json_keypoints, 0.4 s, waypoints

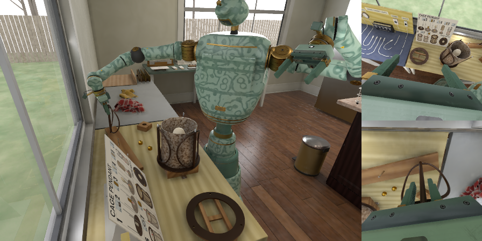R 337 -654 170, -17 11 -98, -53 -85 0, 31. L 416 292 531, 59 -44 -68, -67 -73 -10, 110. Base. Camera 1175 253 698, -80 -39 -45, -44 90 2
{"right": {"points": [357.3, -666.8, 288.0, 350.4, -632.4, 170.5, 323.6, -675.5, 170.4]}, "left": {"points": [345.3, 345.5, 612.3, 371.8, 244.6, 524.3, 459.4, 339.7, 537.7]}, "base": [0.0, 0.0, 0.000]}

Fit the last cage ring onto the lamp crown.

{"right": {"points": [355.1, -665.5, 277.4, 348.5, -631.3, 159.8, 321.7, -674.4, 159.8]}, "left": {"points": [345.2, 345.4, 612.3, 371.7, 244.5, 524.4, 459.4, 339.6, 537.8]}, "base": [0.2, 0.0, 0.000]}
